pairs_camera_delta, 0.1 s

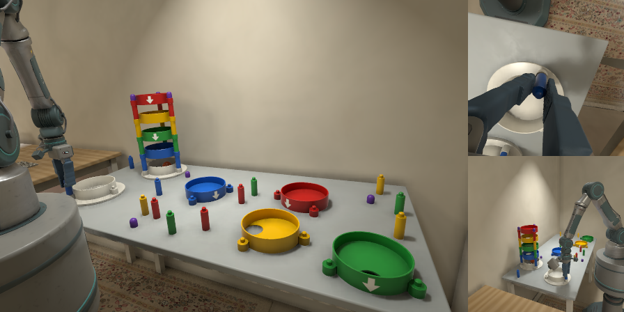R -620 101 956, 7 96 28, -84 -9 53, 20. Base. Camera 397, -6 -96 -28

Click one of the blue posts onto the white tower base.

position x=+1 y=+11 z=+2 rotation rx=+0.1 ry=-0.1 rz=+0.2 grip=-20 | base forward=+0 left=+0 turn_left=+0.0
